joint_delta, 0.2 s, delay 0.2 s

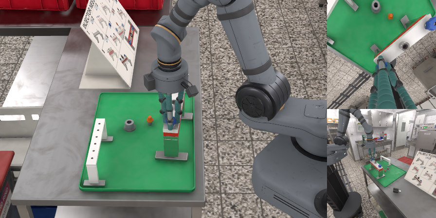R joints -23 16 17 131 -10 37 -37, 475 95 148, 1 -1 -100, 59 -81 1, 25. Torso joints 861. Camera -259 906 1090, 53 -56 -63, -74 -67 -3

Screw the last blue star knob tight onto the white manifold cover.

R404654512478510507917490
